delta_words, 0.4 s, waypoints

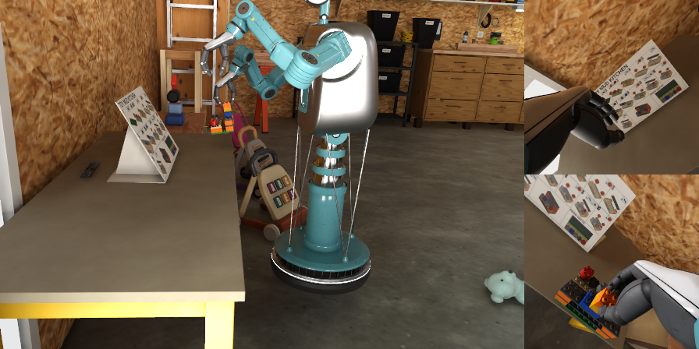R -140 315 1966, 17 98 1, -98 17 -6, 26, tips 15 27 124, 21 67 125, 4 67 125. L -154 147 1561, 0 100 0, 99 0 14, 20, tips 15 -30 124, 21 -64 125, 4 -65 126. Base. Camera 1223, 1 31 95, 100 -5 0

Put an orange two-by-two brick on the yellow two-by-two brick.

R right 1 up 1 tipaway 0 close 15t502528490i499482494m501490496 L right 1 up 1 tipaway 0t500500500i500500500m500500500 B567509514
